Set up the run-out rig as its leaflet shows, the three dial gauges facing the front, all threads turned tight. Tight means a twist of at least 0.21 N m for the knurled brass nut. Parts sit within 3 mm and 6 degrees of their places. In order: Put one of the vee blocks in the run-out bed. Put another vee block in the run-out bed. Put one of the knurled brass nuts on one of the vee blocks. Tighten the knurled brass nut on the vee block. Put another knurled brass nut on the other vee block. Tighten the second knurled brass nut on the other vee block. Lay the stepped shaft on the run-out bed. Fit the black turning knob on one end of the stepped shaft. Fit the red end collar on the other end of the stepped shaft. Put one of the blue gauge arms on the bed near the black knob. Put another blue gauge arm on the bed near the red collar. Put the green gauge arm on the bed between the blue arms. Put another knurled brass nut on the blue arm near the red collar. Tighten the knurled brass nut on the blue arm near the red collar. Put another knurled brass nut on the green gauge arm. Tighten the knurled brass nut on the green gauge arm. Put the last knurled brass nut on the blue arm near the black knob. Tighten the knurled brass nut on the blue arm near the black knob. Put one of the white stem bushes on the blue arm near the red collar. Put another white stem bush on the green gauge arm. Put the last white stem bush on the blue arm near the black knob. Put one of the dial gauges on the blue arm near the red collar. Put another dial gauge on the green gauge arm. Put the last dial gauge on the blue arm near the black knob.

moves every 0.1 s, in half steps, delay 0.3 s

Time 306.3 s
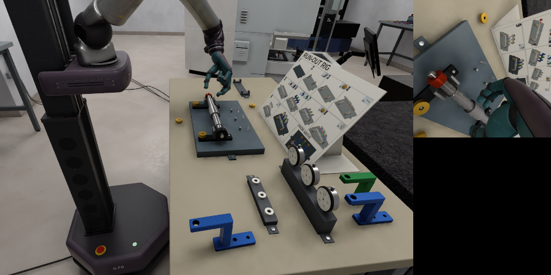C533 R509583462458570443589545490038t515520624i524574626m506572625r490540565l479539559e472483429

R506496359514540483500t500501500i500499500m500499500r500500501l501500500e410488423
R505496357513540482500t501512498i499495499m500495499r500500499l500500499e411488433
R503498359511540480500t499497501i501503501m500503501r500500501l500500501e415494440
R502498360511540480500
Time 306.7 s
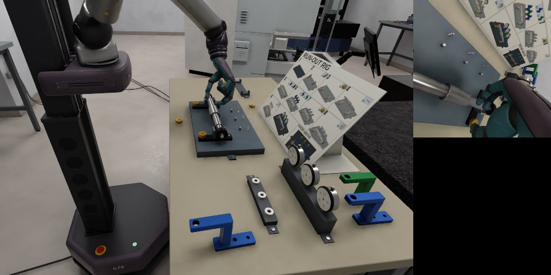C533 R509583438454579460588538472030t515524624i524568625m506568625r490540565l479539559e458479414

R502498360510538479500
R502496360506538477500i500501500
R502498360503538477500t500499500
R502498363500540477500e451512467
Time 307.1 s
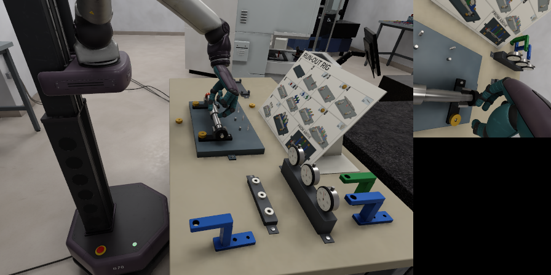C533 R510582415455587477583531454026t515527624i524568625m506568625r491540566l479539560e445478404

R502498363497540477500e456516467
R501498361497540477500
R501496361496540476500
R499498363499540476500
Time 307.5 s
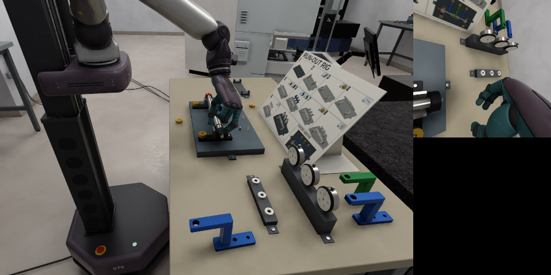C533 R510582391463592490575523437029t515525624i524569625m506569625r490540566l478539560e435479398

R501498364497540477500
R499498363497540477500
R502498363497540477500e486542469
R499498363497540475500e487546467
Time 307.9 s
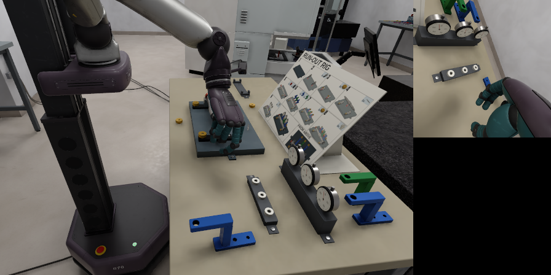C533 R511581367475597496560513421029t515525624i524569625m506569625r490540566l478539560e430482393

R501498364497540475500e493552467
R499502371497538477500
R499514397497530483500
R500526429497522489500
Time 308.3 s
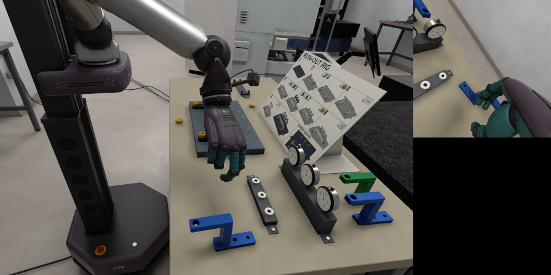C533 R511581341489599501538505408029t515525624i524569625m506569625r490540566l478539560e427491387

R502524465
hold
hold
R503500503499500499500
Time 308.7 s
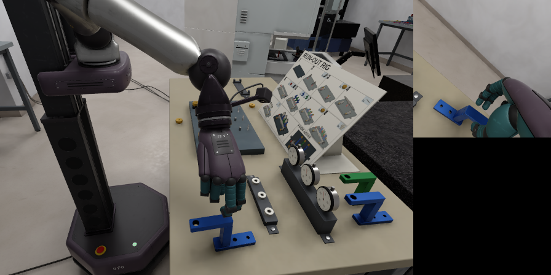C533 R511583325499600501523501403029t515525624i524569625m506569625r490540566l478539560e428497384

hold
hold
R501522504
R503542506
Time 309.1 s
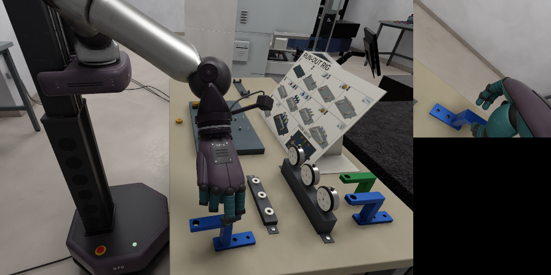C533 R511584323500600500521500402029t515525624i524569625m506569625r490540566l478539560e429498384

R504554507
R504546504
R503530503
hold
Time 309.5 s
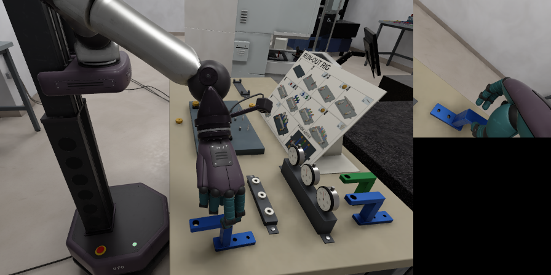C533 R511587323500600500521500402029t515525624i524569625m506569625r490540566l478539560e430499383

hold
hold
hold
hold
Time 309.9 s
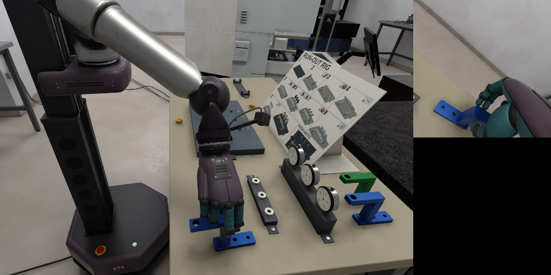C533 R512593323500600500521500402029t515525624i524569625m506569625r490540566l478539560e431502383

R500498503
hold
R497498503
hold
R500500503
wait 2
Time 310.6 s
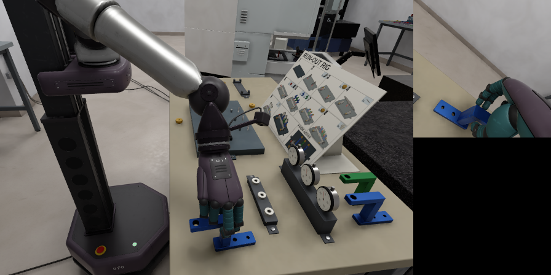C533 R511593323500600500521500402029t515525624i524569625m506569625r490540566l478539560e431502383

Rt501514500i498492500m498491501
Rt502518499i498491500
Rt502516499i498490499m498490500
Rt503519497i498488498m499489499
Rt504529492i498487497m499488498
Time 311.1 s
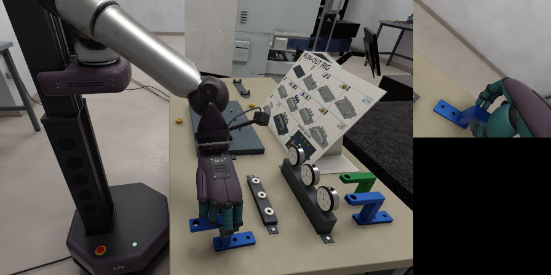C533 R511593323500600500521500402026t515527624i523567626m506568626r490540566l478539560e431502383

Rt504534488i499486496m500487497
Rt504536486i499484496m501486496
Rt503537485
Rt502537484i499483495
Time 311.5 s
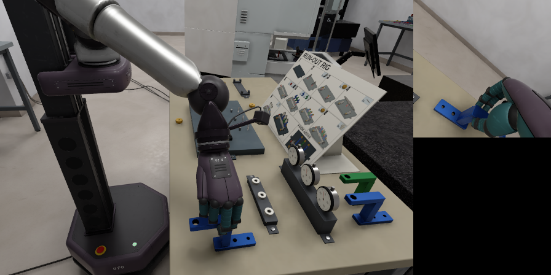C533 R511593323500600500521500402017t515532627i521564627m503563629r490540566l478539560e431502383

hold
hold
R501484504
R503460508
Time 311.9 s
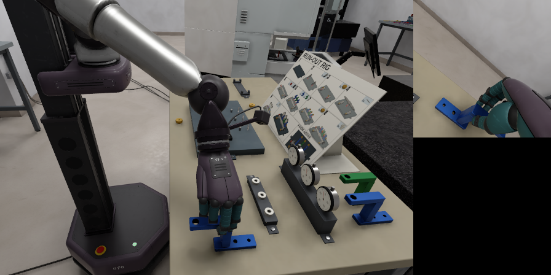C533 R511592323500600500521500402016t516535626i521566628m502565630r490540566l478539560e431502383

R504424521
R507398541497502500500
R514392562
R521400581497502500500
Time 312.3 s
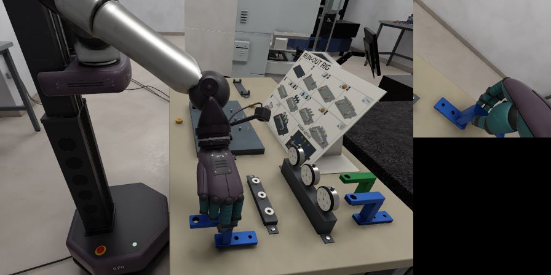C533 R512589323500600500521500402016t516535626i521567628m502565630r490540566l478539560e430501383

R532430598497502500500
R542458611497502500500e517460531
R549482620497502500500
R552494623497502500500
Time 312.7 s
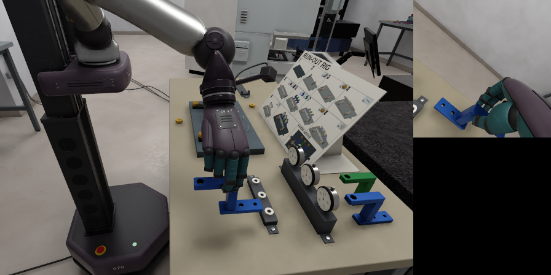C533 R514570335501600498519498402016t516535626i521567628m502565630r490540566l478539560e429486390

R553498625497502500500
R553500628497502500500
R547500628497504500500
R540500629
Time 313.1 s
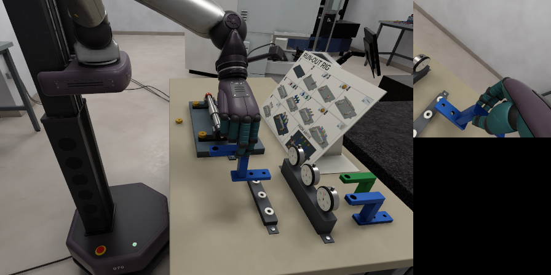C533 R523568356501600496518496402016t516535626i521567628m502565630r490540566l478539560e435481396

R526500632497502500500e537488531
R514500633497502500500
R501500634
R492500634499502499500
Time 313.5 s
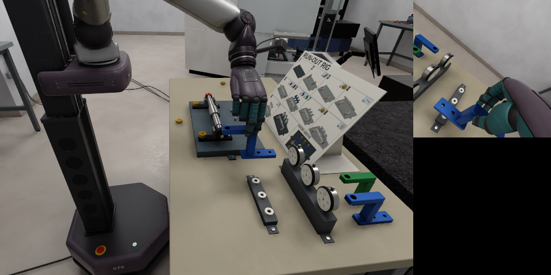C533 R529568377501600495516495401016t516535626i521567628m502565630r490540566l478539560e443479402

R489500634497502500500
R488500636
R488502636499504501500e532490538
R488502633497504500500e534496537
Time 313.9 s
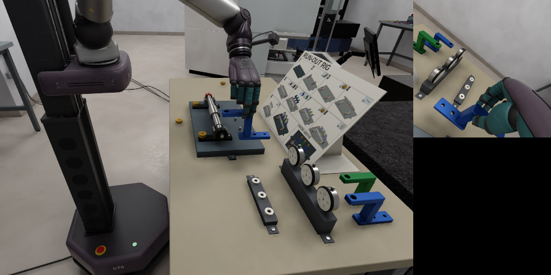C533 R529568396502600493515493401016t516535626i521567628m502565630r490540566l478539560e447476407

R491516627
R494532616
R498552583499502501500
R500562548
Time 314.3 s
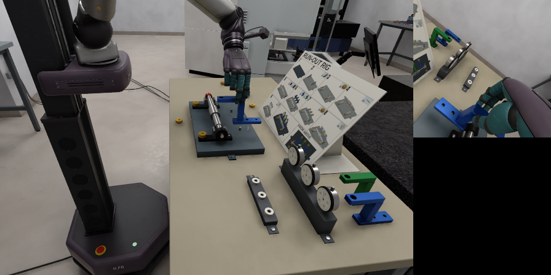C533 R527568419502600492513491401016t516536626i521567628m502565630r490540566l478539560e453474415

R500550520
R501528507
hold
hold
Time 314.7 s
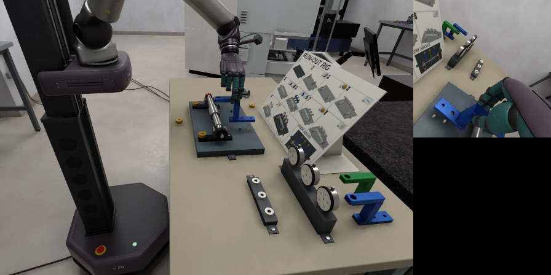C533 R526578432501600491512490401016t516536626i521567628m502565630r490540566l478539560e463479420

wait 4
R504502501
hold
hold
hold
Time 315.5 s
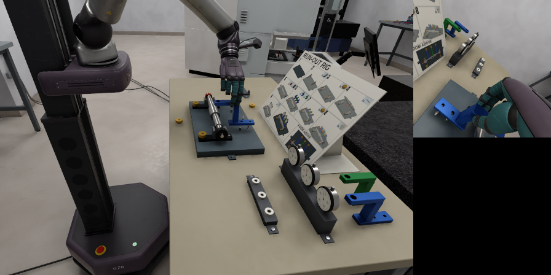C533 R526579432501600491512491401016t516536626i521567628m502565630r490540566l478539560e464480420

hold
R501498504500488503500
R503498506501478507500
R503498506501478507500
hold
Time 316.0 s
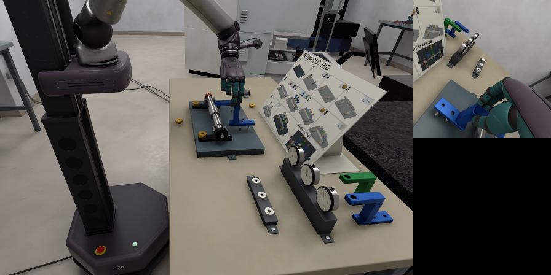C533 R526579432501600491513491401016t516536626i521567628m502565630r490540566l478539560e464480420

hold
hold
hold
R501504504499500501500
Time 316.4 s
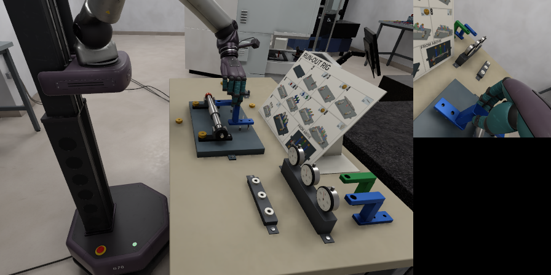C533 R526579433499600492523492403016t516536626i521567628m502565630r490540566l478539560e462479419

R500510503500500503500
R500514503
R501516501
R503516503
R503516503
R503516503
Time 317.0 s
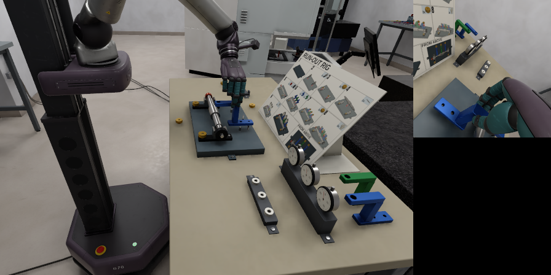C533 R526580433498600492523492403016t516536626i521567628m502565630r490540566l478539560e463480419

R503514503
R503514503
R503514503
R503516503
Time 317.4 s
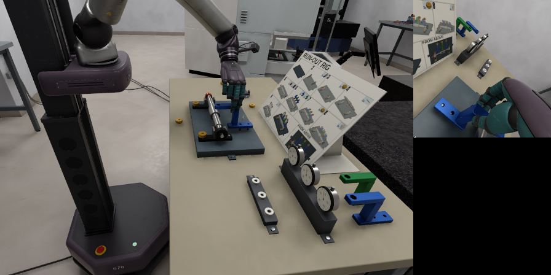C533 R526582433497600492523493403016t516536626i521567628m502565630r490540566l478539560e464481419

R503516503
hold
hold
hold
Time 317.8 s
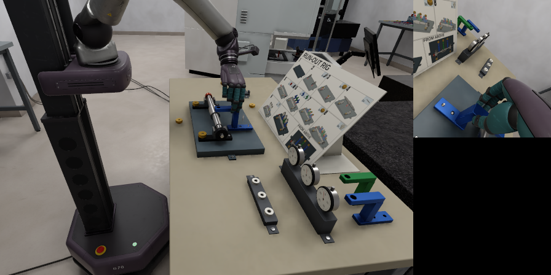C533 R526585433498600492523493403016t516536626i521567628m502565630r490540566l478539560e466483419

Rt497508497i499484496m501486496
R501496501t499503499i500493499m501494499
R501460501t501500500i500501500m500501500e476478493
R500424503t501501499i500506500m499506500e459458496
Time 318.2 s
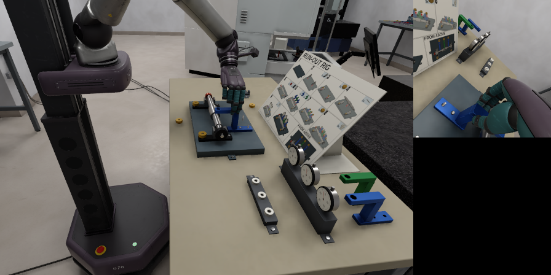C533 R526586433498600492523493403016t516536626i521567628m502565630r490540566l478539560e466483419

R501424504t500499499i499507499m499507499
Rt499489498i500511498m501510497
R503488503t499490499i502503499m503505497
Rt499494499i503498499m504501497
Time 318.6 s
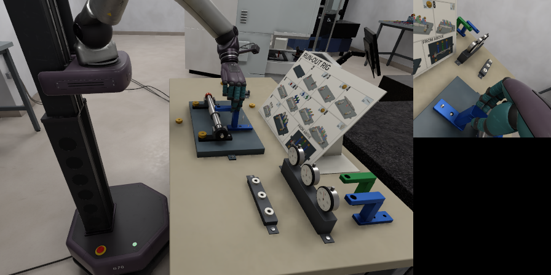C533 R527581433498600492523493403019t516532626i521567628m502565630r490540566l478539560e464481419

Rt500499499m503497498
Ri501496499 B500499499
Rt500501500m501498499 B502493499
B504480499
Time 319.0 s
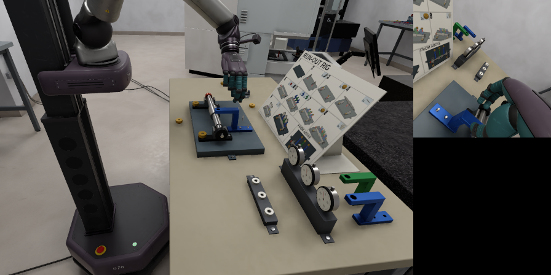C533 R526575433498600492523493403035t515523625i522573626m504572627r490540566l478539560e461478419

B508465498
B510450495
B507435484
R528520517 B504426484
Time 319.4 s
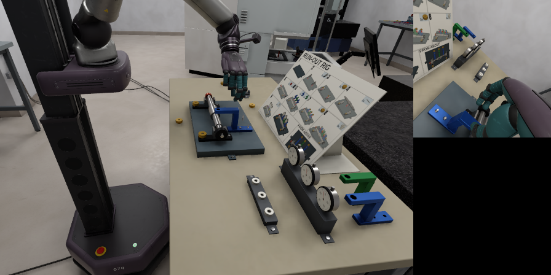C533 R526574431498600492524492403030t515524624i523569625m506570625r490540566l478539560e463478418

B510432496
B515437504
B519436516
B517445513
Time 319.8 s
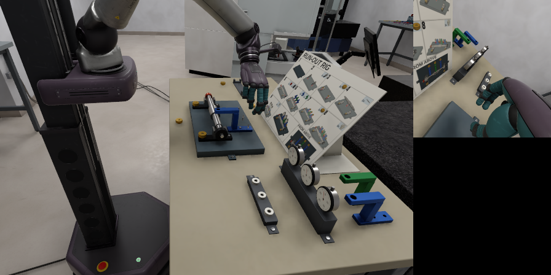C533 R542579413495599491523492403030t515524625i523569625m506569625r490540566l479539560e475480398

B506465498
B505481497
hold
hold
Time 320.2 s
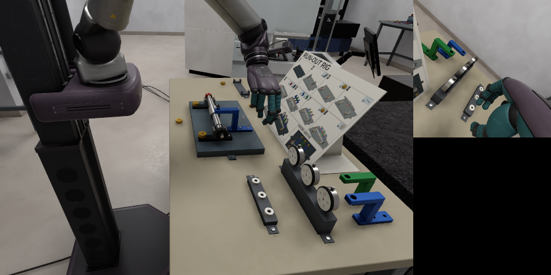C533 R542572389500600491524491403030t515524625i523569625m506569625r490540566l479539560e478474374

hold
hold
hold
hold
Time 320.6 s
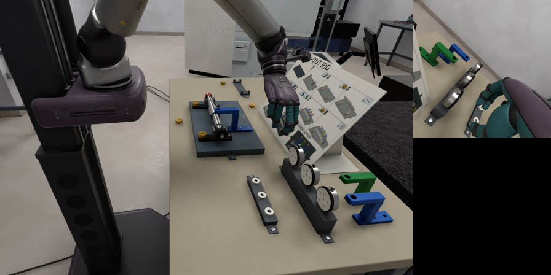C533 R550575384497600492523493403030t515524625i523569625m506569625r490540566l479539560e484477369

hold
hold
R504476493
R517456483
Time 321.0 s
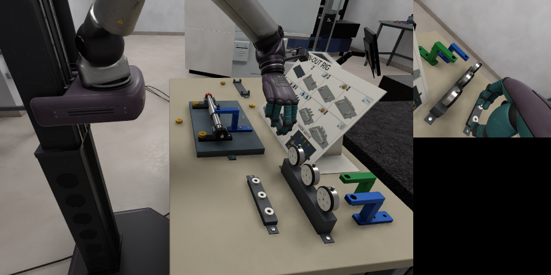C533 R550575384497600492523493403030t515524625i523569625m506569625r490540566l479539560e483477369

R543458461501502499500
R564478439504504499500
R584498423504506499500
R589506417504504499500
R589506417504504499500
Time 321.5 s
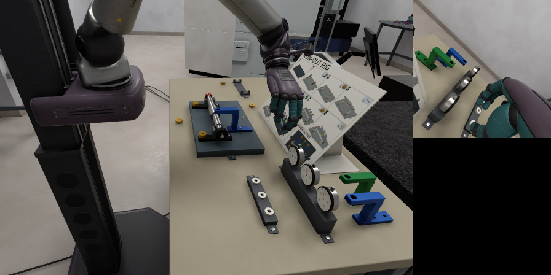C533 R553570381498600492523493403030t515524625i523569625m506569625r490540566l479539560e481476369

R588506418503504497500
R589506417504504496500
R589508417503504497500
R589508417504504496500
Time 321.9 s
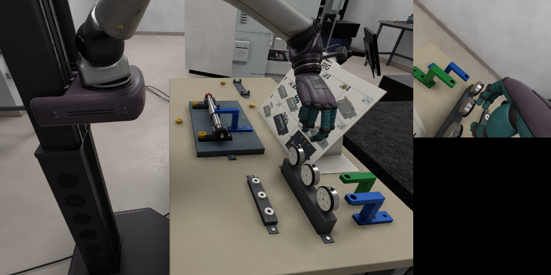C533 R569571366497600495520496402030t515524625i523569625m506569625r490540566l479539560e488485366

R588510418503506497500
R582526424504506496500
R571544435
R550560454503502497500
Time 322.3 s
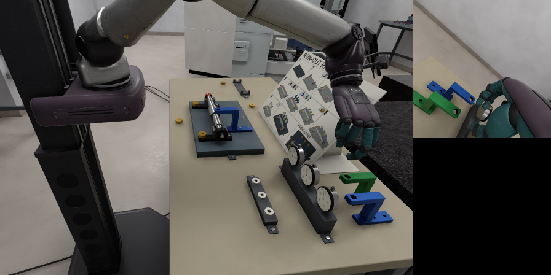C533 R583572354498600498518498402030t515524625i523569625m506569625r490540566l479539560e493493366

R528562475500502497500
R510546490
hold
hold
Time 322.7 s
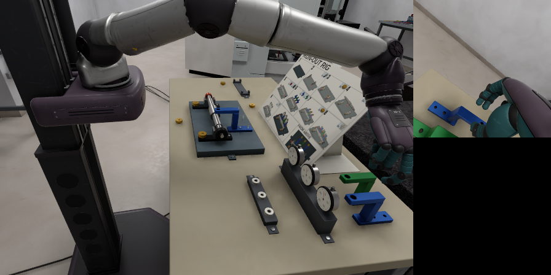C533 R596578342499600500515500401030t515524625i523569625m506569625r490540566l479539560e502508368

hold
hold
R499498501
R499502501
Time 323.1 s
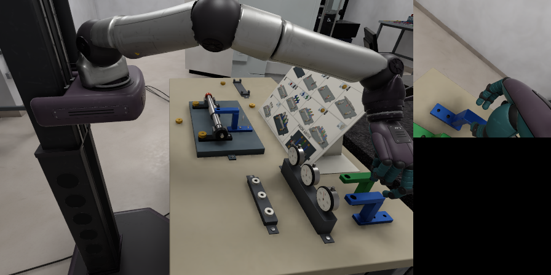C533 R598584341500600500514500401030t515524625i523569625m506569625r490540566l479539560e504512369

R499520501500502500500
R499540501
R499550501500504500500
R499544501
R499528501
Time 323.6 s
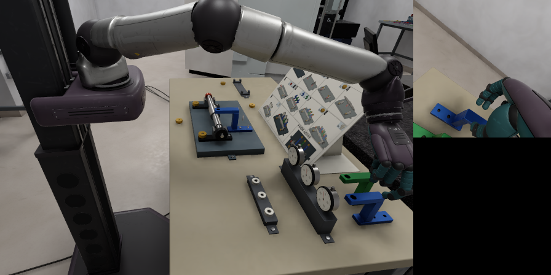C533 R598586341500600500514500401030t515524625i523569625m506569625r490540566l479539560e504513369

hold
hold
hold
hold
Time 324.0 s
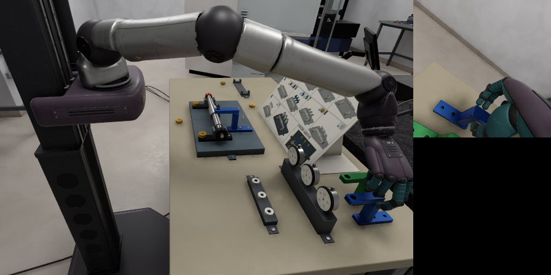C533 R598593341500600500512500401030t515524625i523569625m506569625r490540566l479539560e506517370

hold
hold
R494496503
R493494504
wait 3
Rt500506500i498494500m498494500
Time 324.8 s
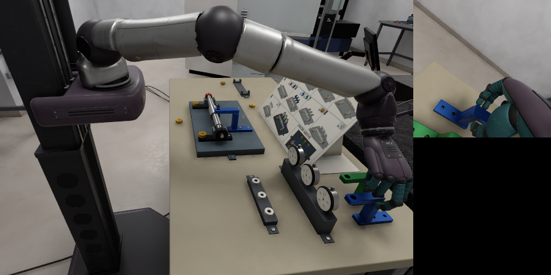C533 R598593341500600500512500401030t515524625i523569625m506569625r490540566l479539560e506517370

Rt502519499i498491501m497491502
Ri499491500m498491501
Rt502515498i499489498m499489499
Rt502523493i499485496m500487497
Rt503532488
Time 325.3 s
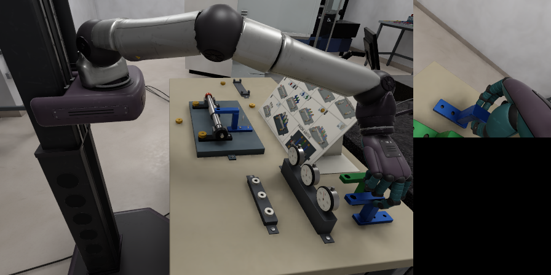C533 R597593341500600500512500401020t516530625i522565626m504565626r490540566l479539560e505517369

Rt503536486
Rt503537485
Rt502537485
Rt501537484m501487496
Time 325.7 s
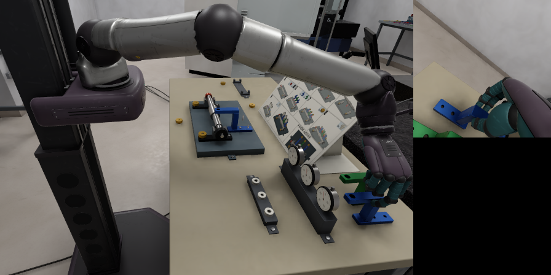C533 R597593341500600500512500401016t516532626i522564627m503563629r490540566l479539560e505517369

hold
hold
R496480501
R494454500
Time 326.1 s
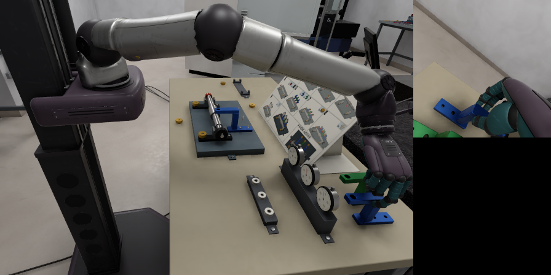C533 R598592341500600500512500401016t516535626i522566627m502566630r490540566l479539560e505517370

R492416500
R484386499499500499500
R480368500
R479362501496500499500
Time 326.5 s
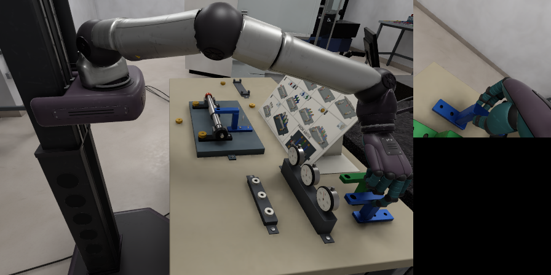C533 R597589341500600500512500401016t515536626i522567628m502567630r490540566l479539560e504513369

R475364508
R467372518497500500500
R453394544497500500500
R437420570
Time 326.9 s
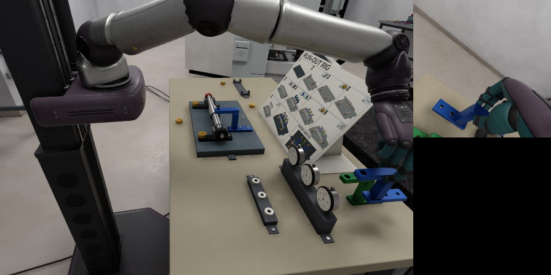C533 R595568341501600498513498401016t515537626i522568628m502567630r490540566l479539560e499500368

R426448593e448426498
R420464601
R419474609
R419478609
